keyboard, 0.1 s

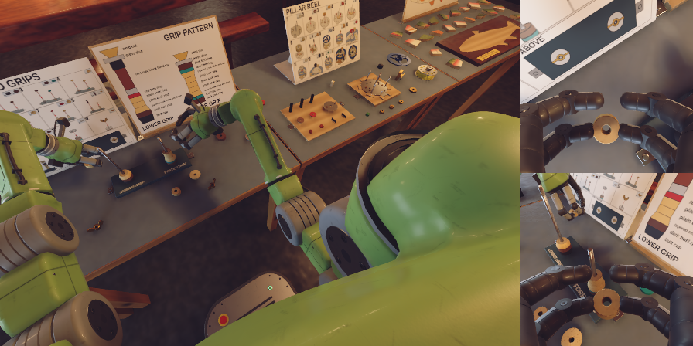R -250 500 467, -86 50 12, 13 0 99, 15, tips 18 -20 128, 18 11 127, -18 19 130, -18 -19 130. L -557 588 425, 2 93 38, 100 1 -6, 14, tips 18 20 128, 18 -10 127, -18 -19 130, -18 19 130. Base. Camera 1454, 0 85 53, 100 0 0

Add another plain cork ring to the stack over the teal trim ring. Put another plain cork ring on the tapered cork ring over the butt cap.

R> a5 r2 s1 x1 L> a3 f9 s21 e4 x1
